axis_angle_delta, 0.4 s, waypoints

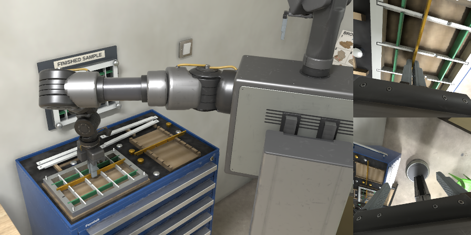R 489 12 497, 0 0 -100, 0 -100 0, 110. L 134 659 32, 0 0 -100, -55 -84 -1, 4. Base. Camera -797 114 850, 85 22 -49, 26 -96 3

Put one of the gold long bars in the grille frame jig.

right position: 0.0 -0.1 0.0; rotation: 0.99 -0.07 -0.12 0.1
left position: 0.1 0.0 -0.4; rotation: 0.79 -0.51 0.34 0.2; gripper: 0.0
base: 0.0 0.0 0.0
